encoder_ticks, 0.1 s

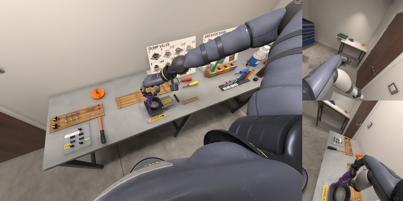R joints 116 53 -144 120 102 -13 -12, 440 -152 1126, -1 10 -99, 48 87 8, 20, tips 15 29 124, 23 66 125, 6 63 125, -11 43 56, -22 42 51. L joints -2 139 22 138 -97 103 14, 398 405 1462, 74 40 -54, 48 -88 0, 96, tips 15 12 123, 21 -106 124, 4 -106 125, -13 -107 122, -28 -104 102. Torso joints 917. Base. Head -22 57. Camera 114 -25 1615, 50 -21 -84, -38 -92 0
3363,2646,411,3412,3206,1905,1908,20,15,29,124,23,66,125,6,63,125,-11,43,56,-22,42,51,2029,3626,2303,3621,945,3218,2208,96,15,12,123,21,-106,124,4,-106,125,-13,-107,122,-28,-104,102,917,0,0,2048,1794,2700

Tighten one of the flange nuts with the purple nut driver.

3351,2657,409,3435,2924,1909,2220,6,19,55,115,20,47,118,6,55,122,-10,43,57,-22,42,51,2023,3630,2307,3620,947,3217,2212,96,15,12,123,21,-106,124,4,-106,125,-13,-107,122,-28,-104,102,918,0,0,2048,1795,2699
